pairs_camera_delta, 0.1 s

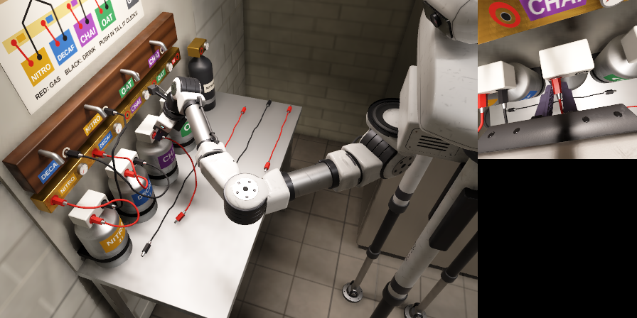R -245 -77 1119, -47 48 74, 33 -68 65, 17. Base. Camera 987, -4 -69 -73

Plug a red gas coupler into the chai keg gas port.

position x=-8 y=-2 z=+2 rotation rx=+0.3 ry=-0.6 rz=+0.5 grip=-16 | base forward=+0 left=+0 turn_left=+0.0
